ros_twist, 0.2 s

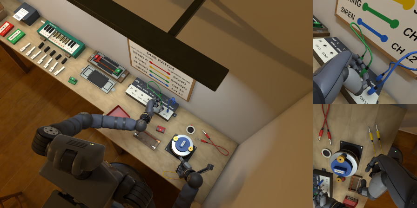R 357 -303 172, 47 78 -42, -17 -38 -91, 12, tips 17 27 106, 17 66 108, 7 43 74, -10 40 66, -21 40 59. L 617 -50 89, 69 -55 -47, -63 -78 -1, 1, tips 19 -35 106, 19 -56 107, 7 -45 63, -10 -43 56, -22 -42 51. Base. Camera 53 -301 1647, 32 17 -93, 51 -86 2

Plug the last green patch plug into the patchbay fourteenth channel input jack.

right_twist: {linear: {x: 0.000, y: 0.000, z: 0.000}, angular: {x: 0.00, y: 0.00, z: 0.00}}
right_gripper: {position: 0.013}
right_thumb: {thumb_x: 0.000, thumb_y: 0.000, thumb_z: 0.000}
right_index: {index_x: 0.000, index_y: 0.000, index_z: 0.000}
right_middle: {middle_x: 0.000, middle_y: 0.000, middle_z: 0.000}
right_ring: {ring_x: 0.000, ring_y: 0.000, ring_z: 0.000}
right_little: {little_x: 0.000, little_y: 0.000, little_z: 0.000}
left_twist: {linear: {x: -0.025, y: -0.009, z: -0.003}, angular: {x: 0.00, y: 0.00, z: 0.00}}
left_gripper: {position: 0.000}
left_thumb: {thumb_x: 0.000, thumb_y: 0.000, thumb_z: 0.000}
left_index: {index_x: 0.000, index_y: 0.000, index_z: 0.000}
left_middle: {middle_x: 0.000, middle_y: 0.000, middle_z: 0.000}
left_ring: {ring_x: 0.000, ring_y: 0.000, ring_z: 0.000}
left_little: {little_x: 0.000, little_y: 0.000, little_z: 0.000}
cmd_vel: {linear: {x: 0.000, y: 0.000}, angular: {z: 0.00}}
